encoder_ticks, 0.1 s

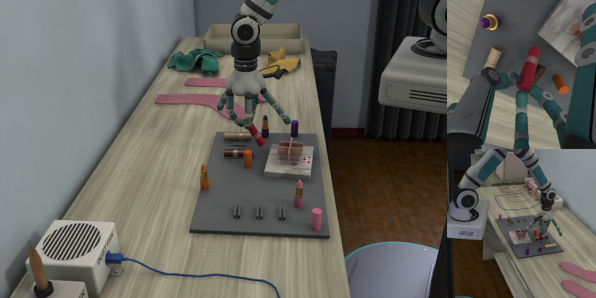R joints -26 33 112 1 34 -61, 499 216 881, 0 0 -100, 5 100 0, 17, tips 0 -17 146, 105 -34 136, 11 15 147, -8 12 145, -103 -33 137. Torso joints 704. Camera 0 1263 1435, 42 -77 -48, -89 -46 -3
1753,2425,3326,2054,2439,1349,17,0,-17,146,105,-34,136,11,15,147,-8,12,145,-103,-33,137,704

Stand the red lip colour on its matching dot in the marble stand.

1745,2405,3365,2046,2418,1363,14,0,-15,146,105,-34,136,10,13,145,-9,12,145,-104,-34,136,704
